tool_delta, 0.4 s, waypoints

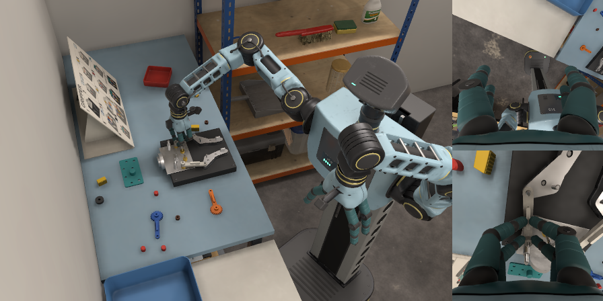R -142 1310 1171, 0 100 0, 55 0 -83, 1, tips 18 -7 129, 19 10 129, -19 13 131, -19 -11 131. L 256 843 544, 0 100 0, -65 0 76, 112, tips 19 66 131, 19 -66 131, -19 -66 131, -19 66 131. Base. Camera 1375, 2 76 65, 100 -2 0

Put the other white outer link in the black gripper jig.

R500500500500500500505t500497500i500503500m500504500r500496500 L500500500 B500500500
